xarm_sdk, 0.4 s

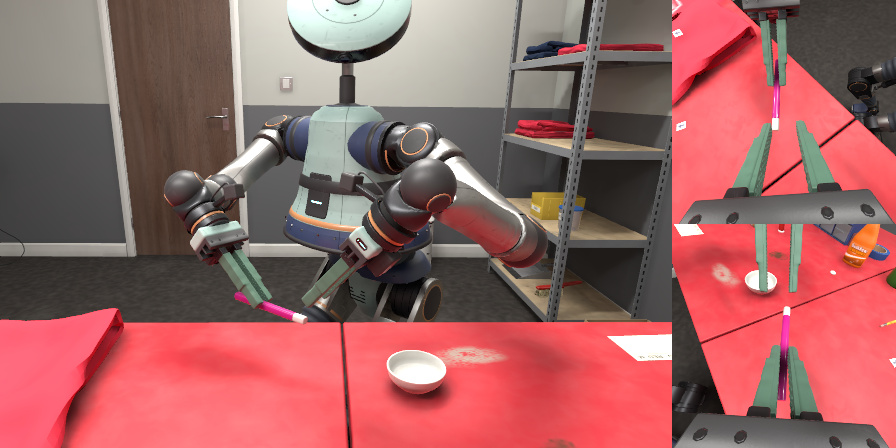R 484 228 97, -8 76 -64, 99 16 7, 10. L 450 326 124, 22 -62 -76, -97 -24 -8, 32. Camera 878 767 405, -70 -66 -27, -69 72 1
right.set_servo_cartesian([484.5, 228.3, 96.5, 174.2, -49.6, 103.6])
right.set_gripper_position(105)
left.set_servo_cartesian([450.0, 326.0, 123.9, -173.8, -40.4, -80.1])
left.set_gripper_position(339)

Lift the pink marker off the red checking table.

right.set_servo_cartesian([483.4, 216.7, 103.2, 172.8, -49.4, 108.1])
right.set_gripper_position(1)
left.set_servo_cartesian([451.7, 322.2, 119.0, -173.6, -40.5, -80.2])
